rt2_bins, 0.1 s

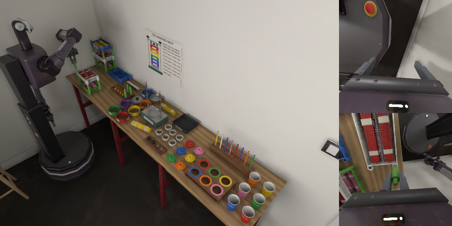R 420 88 1033, 1 0 -100, -97 24 -1, 19. L 74 294 393, 0 0 -100, 0 100 0, 110. Base. Camera -591 -1790 2101, 60 45 -66, 60 -80 0

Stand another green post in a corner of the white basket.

0 128 128 129 128 128 128 255 128 128 128 128 128 128 0 128 128 128
